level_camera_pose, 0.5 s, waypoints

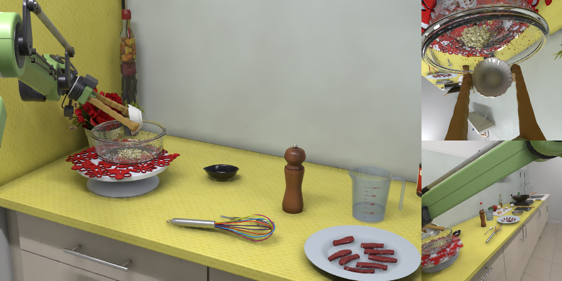R -210 575 1768, 84 54 8, -10 0 100, 87. Camera 1631, 0 34 94, 100 0 0
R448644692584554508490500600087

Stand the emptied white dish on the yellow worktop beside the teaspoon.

R449644692573568503497499600066
